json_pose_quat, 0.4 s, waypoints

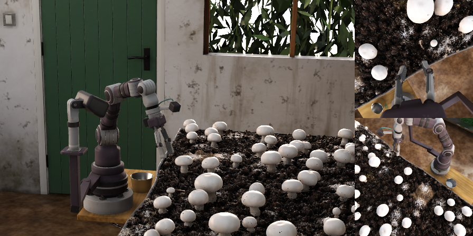R 241 -244 286, 32 -11 -94, -27 -96 2, 38. Camera 516 -1842 798, -15 96 -25, 99 15 1
{"arm": {"position": [0.241, -0.244, 0.286], "rotation": [0.034, 0.976, -0.132, 0.169], "gripper": 0.038}}

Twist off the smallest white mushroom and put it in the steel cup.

{"arm": {"position": [0.246, -0.316, 0.260], "rotation": [0.040, 0.959, -0.173, 0.222]}}
